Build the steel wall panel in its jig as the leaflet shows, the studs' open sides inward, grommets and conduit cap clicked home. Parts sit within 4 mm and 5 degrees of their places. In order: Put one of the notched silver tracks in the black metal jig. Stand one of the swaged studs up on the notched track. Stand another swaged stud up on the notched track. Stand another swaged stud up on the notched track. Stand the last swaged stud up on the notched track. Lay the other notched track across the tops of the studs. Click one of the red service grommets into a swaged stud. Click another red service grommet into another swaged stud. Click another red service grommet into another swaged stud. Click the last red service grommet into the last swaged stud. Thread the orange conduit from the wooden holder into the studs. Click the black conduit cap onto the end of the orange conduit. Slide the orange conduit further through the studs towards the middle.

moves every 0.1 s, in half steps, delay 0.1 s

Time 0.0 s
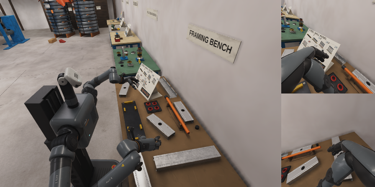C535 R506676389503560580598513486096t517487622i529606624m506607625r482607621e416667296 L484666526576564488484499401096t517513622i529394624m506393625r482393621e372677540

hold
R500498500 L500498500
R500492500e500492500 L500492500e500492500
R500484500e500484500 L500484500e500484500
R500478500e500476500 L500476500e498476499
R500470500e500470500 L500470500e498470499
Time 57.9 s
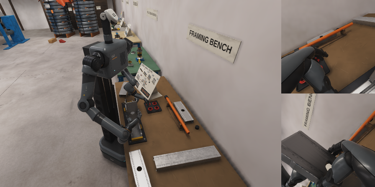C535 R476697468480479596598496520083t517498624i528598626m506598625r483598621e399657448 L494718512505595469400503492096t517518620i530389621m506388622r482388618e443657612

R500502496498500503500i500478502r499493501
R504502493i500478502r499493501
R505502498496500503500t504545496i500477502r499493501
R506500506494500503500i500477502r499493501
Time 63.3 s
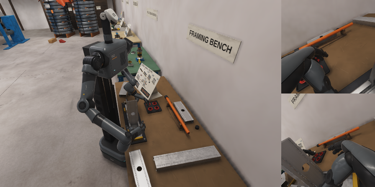C535 R481706442480535592598500521096t517482619i530611621m506612622r481612619e404649436 L494718512505595469400503492096t517518620i530389621m506388622r482388618e443656612

R509498434466498491500
R509498434466498491500
R508500436465500492500
R506500435465500492500
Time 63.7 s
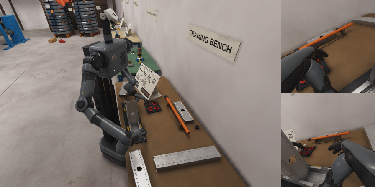C535 R483707427482558580597499522096t517482619i530611621m506612622r481612619e405644430 L494718513505595469400503492096t517518620i530389621m506388622r482388618e443656612

R506498435466498491500
R506498435466498491500
R508500436465500492500
R508502436465500492500
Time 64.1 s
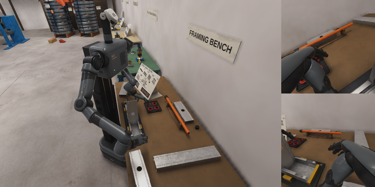C535 R484708412486577562597499523096t517482619i530611621m506612622r481612619e406640427 L494718513505595469400503492096t517518620i530389621m506388622r482388618e443656612

R507504438465498492500
R504506438467498493500
R505506437466500491500
R507510438466500491500
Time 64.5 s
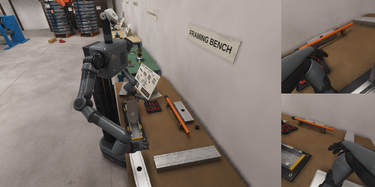C535 R486709397490591541597499525096t517482619i530611621m506612622r481612619e406638425 L494718513505595469400503492096t517518620i530389621m506388622r482388618e443656612

R506516439465500492500e502492492
R506522439465500492500
R507534442465498492500
R507546447468498492500
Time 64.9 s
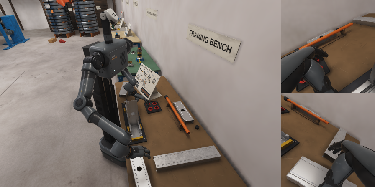C535 R487713383496599517597500525096t517482619i530611621m506612622r481612619e407636424 L494718513505595469400503492096t517518620i530389621m506388622r482388618e443656612

R504554463476500494500
R502552480484500496500
R503532495
R500512500496500500500
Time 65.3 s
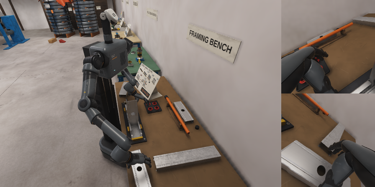C535 R488724375500600501597500526096t517482619i530611621m506612622r481612619e412639425 L494718512505595469400503492096t517518620i530389621m506388622r482388618e443656612

hold
hold
R499522502
R498542503
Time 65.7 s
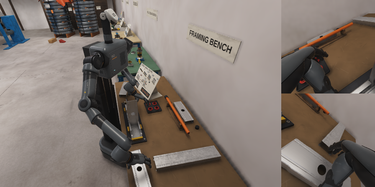C535 R488725375500600500597500526096t517482619i530611621m506612622r481612619e412640426 L494718513505595469400503492096t517518620i530389621m506388622r482388618e443656612

R500546504
R502538501
R500528500
R500516500
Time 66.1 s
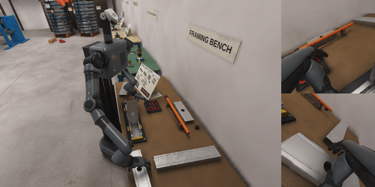C535 R488735376500600500597500526096t517482619i530611621m506612622r481612619e419642428 L494718512505595469400503492096t517518620i530389621m506388622r482388618e443656612

R500506500
hold
hold
Rt500504502i499493503m500495502r501494502
hold
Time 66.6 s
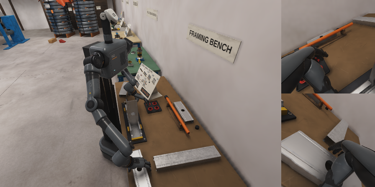C535 R488736376500600500597500526096t517483619i530611621m506612622r481612619e422642428 L494718513505595469400503492096t517518620i530389621m506388622r482388618e443656612

Rt500504502m500495502r501494502
Ri500497501m500496501
Rt500502502m500496501r501494501
Rt500503501i500496501m500494500
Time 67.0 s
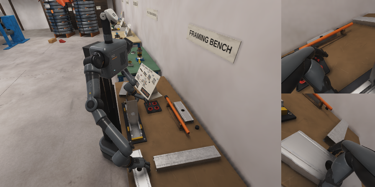C535 R488736376500600500597500526096t517487621i529604624m506606624r482605621e422642428 L494718513505595469400503492096t517518620i530389621m506388622r482388618e443656612

Ri499492501m500495500r500495500
Rt500504501m500495500r500496500
Rt500508501i500500501m500495500r500496500
Rt500509501i500503500m500495500r500496500
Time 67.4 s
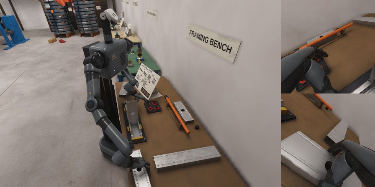C535 R488736376500600500597500526091t517491623i528597625m506599624r483599621e422642428 L494718513505595469400503492096t517518620i530389621m506388622r482388618e443656612

Rt499508501m500495500r500496500
Rt500509502i500495501m500497500r500499500
Rt500528502i499487502m500493500r500497500
Rt502546498i498478502m500488500r500494501
Rt503551496i498476502m500487500r500493501
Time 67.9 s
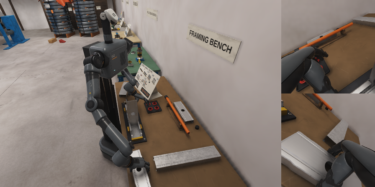C535 R488736376500600500597500526086t517494623i528599626m506596624r483596621e422642428 L494718513505595469400503492096t517518620i530389621m506388622r482388618e443656612

Ri498476501
Rm500487499
hold
Rm500486499
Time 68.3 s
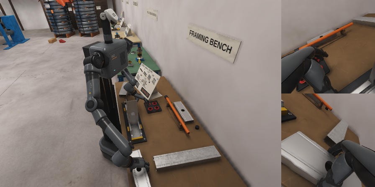C535 R488736376500600500597500526083t517497624i528596626m506596625r483596621e422642428 L494718513505595469400503492096t517518620i530389621m506388622r482388618e443656612

hold
R500498500
R500486500
R500470500
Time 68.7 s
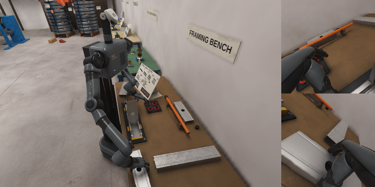C535 R488736376500600500597500526083t517497624i528596626m506596624r483597621e421642428 L494718512505595469400503492096t517518620i530389621m506388622r482388618e443656612

R500452500
R499438502
R500436500
R502446501
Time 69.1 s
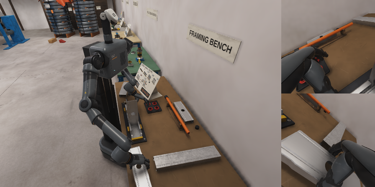C535 R488725376500600500597500526083t517497624i528596626m506597624r483597621e413641427 L494718512505595469400503492096t517518620i530389621m506388622r482388618e443656612

R502468501
hold
hold
hold
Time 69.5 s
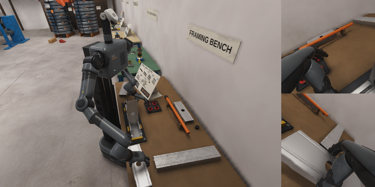C535 R488720376500600500597500526083t517497624i528596626m506597624r483597621e408639425 L494718512505595469400503492096t517518620i530389621m506388622r482388618e443656612

R500474509503500499500e482488492 L512486507501500498500
R498450520504500500500 L528470515502502497500
R497440542506500501500 L538458523503506495500
R498442565508500502500 L545450527503506495500
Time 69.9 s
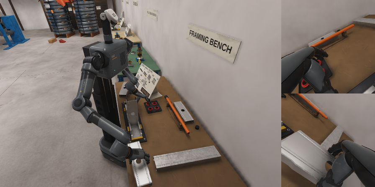C535 R488713379500600502597500526083t517497624i528596626m506597624r483597621e405637424 L498714514506595470400504493096t517518620i530389621m506388622r482388618e444656614

R498448579510500503500 L546448528503506495500
R498456581512500502500 L547450526504506493500
R497462583512500502500 L540458522503506495500
R496464585512500502500 L530468516502504497500
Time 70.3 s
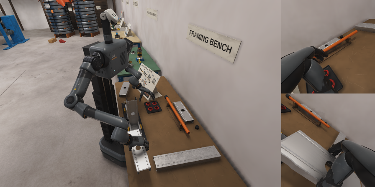C535 R488703396498600510597499526083t517497624i528596626m506597624r483597621e393633425 L508703520509596472400509498096t517518620i530389621m506388622r482388618e450655620

R496462585512500502500 L516482509
R497462580512500502500 L505494503501500498500
R496466569511500501500
R499472552508500502500t504548496i499478502m500485500r500493501 L500500500
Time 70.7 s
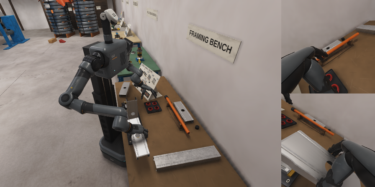C535 R487695414496598518597499525083t517497624i528596626m506597624r483597621e385631427 L511700522510596473401511499096t517518620i530389621m506388622r482388618e453654622

R499482527
R500494509
hold
hold
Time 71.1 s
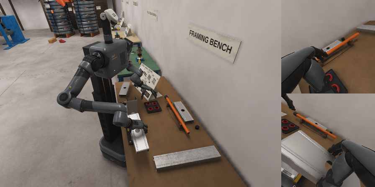C535 R487692419496598520597499525083t517498624i528597626m506597625r483597621e383630427 L512700522510596473401511499096t517518620i530389621m506388622r482388618e453654622

hold
R500506500e500502496 L499510502e498508499
R500522500e500518496 L499526502e498524499
R500538500e501538498 L500540500e498538499
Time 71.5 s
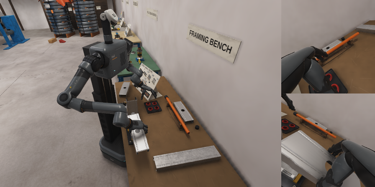C535 R487694419496598520597499525083t517498624i528597626m506597625r483597621e383630427 L511701522510596473401511499096t517518620i530389621m506388622r482388618e453654622

R500548500e502546501 L500550500e500544500
R500548500e502546501 L500550500e500544500
R500546500e502544501 L500546500e500542500
R499540502e500542500 L500540500e500540500
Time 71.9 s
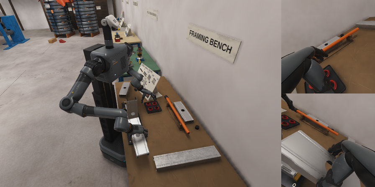C535 R487704419496598520597499525083t517498624i528597626m506597625r483597621e383639427 L511712522510596473401511499096t517518620i530389621m506388622r482388618e453663622

R499538502e500540500 L499538502e500540500
R500528500e499536497 L499530502e500540500
R500514500t504546495i499477502m500484499r499493501e497522496 L500516500e500530500
L500504500
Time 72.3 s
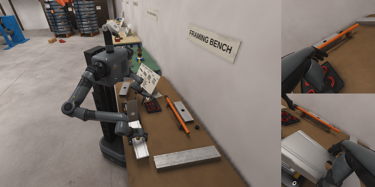C535 R487712419496598520597499525083t517498624i528597626m506597625r483597621e383648427 L511720522510596473401511499096t517518620i530389621m506388622r482388618e453672622

hold
Ri499476502r499493501
R500498500
hold
R501494503508498502500
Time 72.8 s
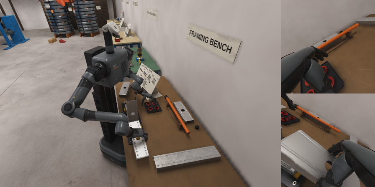C535 R487712419496598520597499525083t518498624i528598626m506597625r483597622e383649427 L511720522510596473401511499096t517518620i530389621m506388622r482388618e453674622

R499488506519498503500t502546496i499476502r499493501
R499484506527500506500i499476502r499493501
R498480508533500507500i499476502r499493501
R500476509535500508500i499476502r499493501
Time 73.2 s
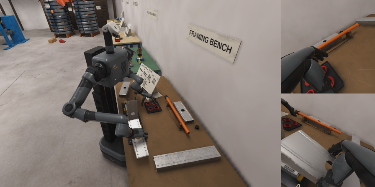C535 R487710420493594532597498526083t518498624i528598626m506597625r483597622e385649426 L511720522510596473401511499096t517518620i530389621m506388622r482388618e453674622

R499474511536500509500i499476502r499493501
R498474512536500509500i499476502r499493501
R499474511536500509500i499477502r499493500
R497472510536500509500i499477502r499493500
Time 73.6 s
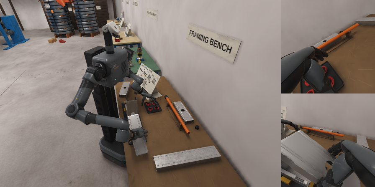C535 R486705424488582556597497525083t517498624i528597626m506597625r483598622e390652425 L511720522510596473401511499096t517518620i530389621m506388622r482388618e453674622

R497472510536500509500i499477502r499493501
R499472511535500508500i499477502r500492501
R498474512535500508500i499477502r500492501
R498474512536500509500i499477502r499493501
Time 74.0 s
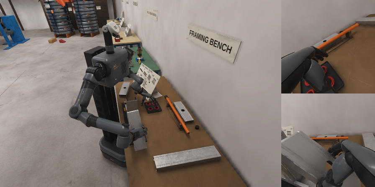C535 R485698426484563576597496524083t517498624i528597626m506597625r483598621e395654425 L511720522510596473401511499096t517518620i530389621m506388622r482388618e453674622

R498474512536500509500i499477502r499493501
R498474512536500509500i499477502r499493501
R497478514534500509500i499477502r499493501
R497480514535500508500i499477502r499493501
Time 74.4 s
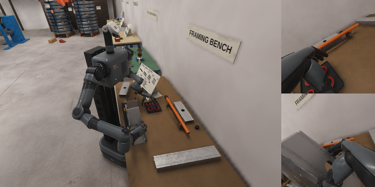C535 R485692430481539590597495523083t517498624i528597626m506597625r483598621e398657426 L511720522510596473401511499096t517518620i530389621m506388622r482388618e453674622

R497480514536500509500i499477502r499493501
R498484515536498509500i499477502r499493501
R498488515536498509500i499477502r499493501
R497498514536500509500t504546496i499477502r499493501
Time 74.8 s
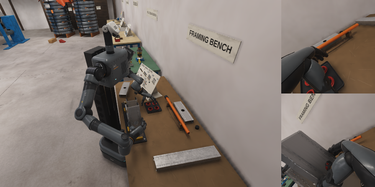C535 R484687433479513597597495522083t517498624i528597626m506597625r483598622e401660428 L511720522510596473401511499096t517518620i530389621m506388622r482388618e453674622

R497510514535500508500i499477502r499493501
R498528512528500507500i499477502r499493501
R498540508522500505500i499477502r499493501
R499532506i499477502r499493501
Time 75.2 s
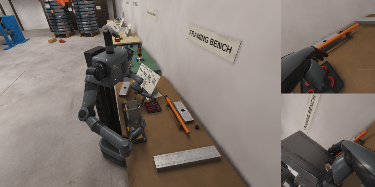C535 R484689436478487597598495521083t517498624i528597626m506597625r483598622e404665431 L511720522510596473401511499096t517518620i530389621m506388622r482388618e453674622

R501514503503500502500t505546496i499477502r499493501
Ri499477502r499493501
Ri499477502r499493501
Ri499477502r499493501
